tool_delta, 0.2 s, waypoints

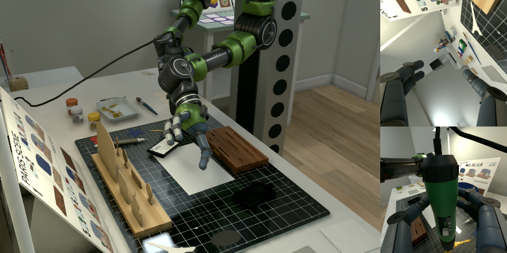R -45 432 1163, -13 0 -99, -99 0 13, 42, tips 0 -30 145, 12 30 146, -12 27 145. L -1 461 749, -5 15 -99, 64 76 8, 75, tips 0 47 146, 12 -46 147, -12 -45 147. Base. Camera 634, 0 47 88, 100 0 0

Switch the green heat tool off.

R501503502500500500485t500530490i500478494m500478493 L500500500500500500501i500500500m500500500 B500500500
